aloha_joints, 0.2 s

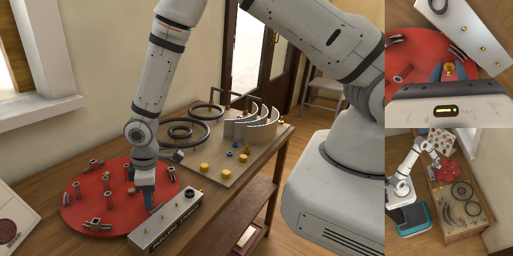R joints -30 52 108 1 20 167, 496 248 45, 0 1 -100, -67 74 0, 32. Torso joints 576. Base. Camera 96 593 535, 52 -72 -46, -81 -59 0
[-0.515, 0.907, 1.882, 0.014, 0.350, 2.910, 0.29, 0.576, 0.000, 0.000, 0.000]

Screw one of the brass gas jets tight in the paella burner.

[-0.513, 0.906, 1.883, 0.015, 0.351, 2.872, 0.36, 0.576, 0.000, 0.000, 0.000]
